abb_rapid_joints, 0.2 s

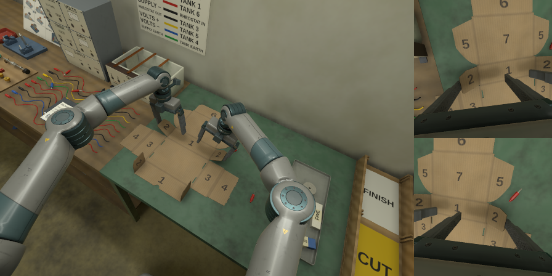R joints 95 11 -99 57 -75 77 -126, 768 -22 915, 3 18 -98, -16 -97 -18, 128. L joints 89 20 -86 46 96 -89 17, 802 195 916, -2 -17 -98, -14 -97 17, 128. Torso joints 651. Base. Camera 244 -118 1687, 59 14 -80, 36 -93 10
T_ROB_R: MoveAbsJ [94.6,10.5,-99.5,56.7,-75.4,76.5,-126.4], vmax, fine, tool0;
T_ROB_R: g_MoveTo 128.0;
T_ROB_L: MoveAbsJ [89.2,19.9,-85.8,45.5,96.1,-88.7,17.2], vmax, fine, tool0;
T_ROB_L: g_MoveTo 127.5;
Set_torso [651.4];
Set_base [0.0,0.0,0.0];

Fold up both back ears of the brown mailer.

T_ROB_R: MoveAbsJ [94.9,11.0,-96.4,57.0,-73.5,74.6,-126.7], vmax, fine, tool0;
T_ROB_R: g_MoveTo 125.7;
T_ROB_L: MoveAbsJ [89.9,19.7,-83.4,44.6,100.6,-89.5,16.8], vmax, fine, tool0;
T_ROB_L: g_MoveTo 125.2;
Set_base [0.0,-0.1,0.0];
